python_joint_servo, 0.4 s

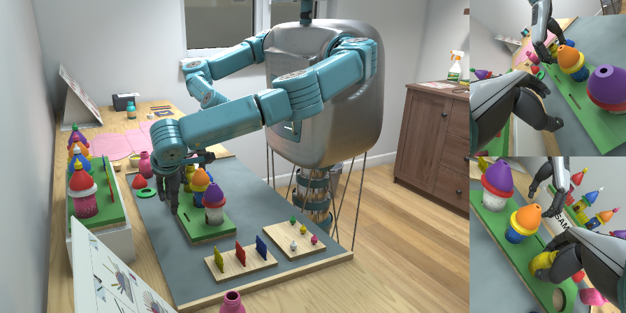R joints 81 3 -95 89 37 -75 78, 489 90 74, 0 -1 -100, 96 29 0, 36, tips 15 21 124, 21 72 125, 4 73 126. L joints 90 32 -101 48 135 -68 -88, 587 227 85, 0 0 -100, 0 100 0, 59, tips 15 -10 124, 21 -84 125, 4 -85 125. Torso joints 297. Base. Camera 753 1012 520, -37 -85 -37, -92 40 -1
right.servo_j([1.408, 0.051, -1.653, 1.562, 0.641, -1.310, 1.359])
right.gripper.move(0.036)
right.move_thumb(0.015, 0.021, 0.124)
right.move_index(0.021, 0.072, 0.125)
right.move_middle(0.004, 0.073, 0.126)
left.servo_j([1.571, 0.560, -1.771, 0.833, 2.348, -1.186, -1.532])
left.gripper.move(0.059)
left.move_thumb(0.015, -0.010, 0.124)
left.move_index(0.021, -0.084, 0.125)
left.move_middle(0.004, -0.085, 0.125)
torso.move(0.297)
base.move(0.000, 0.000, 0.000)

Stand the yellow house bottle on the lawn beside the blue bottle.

right.servo_j([1.401, 0.049, -1.657, 1.556, 0.633, -1.305, 1.361])
right.gripper.move(0.018)
right.move_thumb(0.015, 0.029, 0.123)
right.move_index(0.021, 0.067, 0.124)
right.move_middle(0.004, 0.070, 0.124)
left.servo_j([1.571, 0.559, -1.771, 0.832, 2.349, -1.187, -1.532])
left.gripper.move(0.060)
left.move_middle(0.004, -0.084, 0.125)
